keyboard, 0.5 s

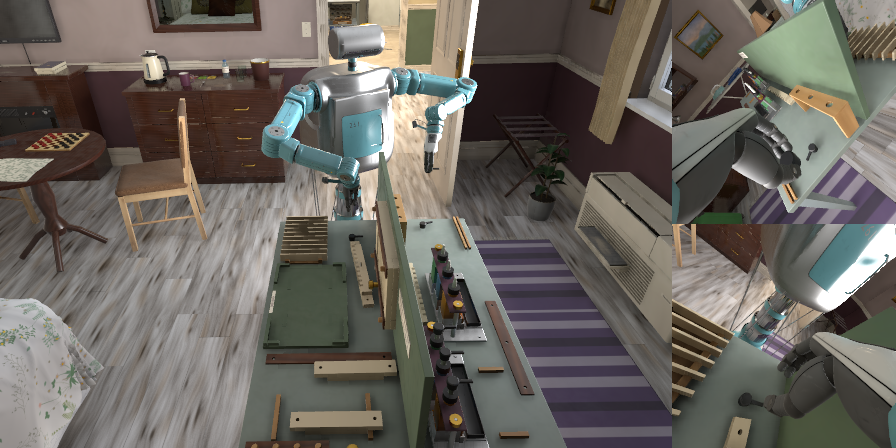R 39 898 1546, -2 100 -4, 26 5 96, 40, tips 15 19 124, 21 74 125, 4 75 125. L 367 836 1747, 0 100 0, 17 0 98, 22, tips 16 -29 124, 21 -65 125, 4 -66 125. Base. Camera 1050, -1 54 84, 100 2 0

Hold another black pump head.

R> d5 f30 w3 q1 x1 L> x15 B 0 1 0.0
